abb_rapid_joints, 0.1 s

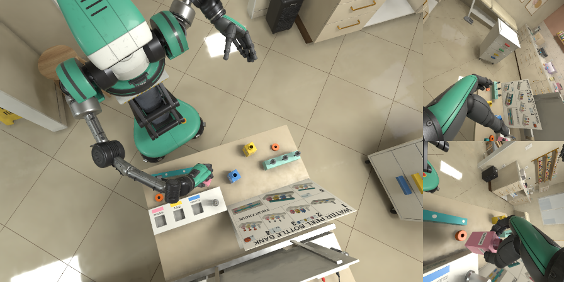R joints 83 11 -47 58 88 -87 -93, 625 12 150, 37 21 -90, -54 84 -2, 38, tips 15 19 124, 24 72 125, 6 72 125, -10 43 56, -22 42 51. L joints 66 127 -3 135 -75 70 -30, 384 315 455, 86 -39 -34, -22 -87 44, 96, tips 15 12 123, 21 -106 124, 4 -106 125, -13 -107 122, -28 -104 102. Torso joints 205. Base. Camera 728 -26 1110, -23 15 -96, 55 84 0
T_ROB_R: MoveAbsJ [82.6,11.4,-46.9,57.7,88.2,-86.8,-93.0], vmax, fine, tool0;
T_ROB_R: g_MoveTo 38.2;
T_ROB_R: Set_thumb [15.1,18.9,124.2];
T_ROB_R: Set_index [23.5,72.2,125.2];
T_ROB_R: Set_middle [6.3,72.2,125.3];
T_ROB_R: Set_ring [-10.0,43.0,55.8];
T_ROB_R: Set_little [-21.8,41.7,50.8];
T_ROB_L: MoveAbsJ [66.1,126.8,-3.4,135.1,-74.9,70.1,-30.0], vmax, fine, tool0;
T_ROB_L: g_MoveTo 96.0;
T_ROB_L: Set_thumb [15.0,12.0,123.1];
T_ROB_L: Set_index [21.1,-105.6,124.2];
T_ROB_L: Set_middle [3.9,-106.2,125.3];
T_ROB_L: Set_ring [-12.6,-106.9,121.5];
T_ROB_L: Set_little [-28.2,-104.4,102.2];
Set_torso [205.4];
Set_base [0.0,0.0,0.0];

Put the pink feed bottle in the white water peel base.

T_ROB_R: MoveAbsJ [81.2,18.3,-45.2,64.1,86.4,-86.4,-85.2], vmax, fine, tool0;
T_ROB_R: g_MoveTo 23.3;
T_ROB_R: Set_thumb [17.1,45.3,117.3];
T_ROB_R: Set_index [22.7,59.8,122.4];
T_ROB_R: Set_middle [6.2,59.8,121.3];
T_ROB_R: Set_ring [-9.9,42.6,55.8];
T_ROB_R: Set_little [-21.3,41.3,51.2];
T_ROB_L: MoveAbsJ [66.1,126.8,-3.3,135.1,-74.8,70.2,-30.0], vmax, fine, tool0;
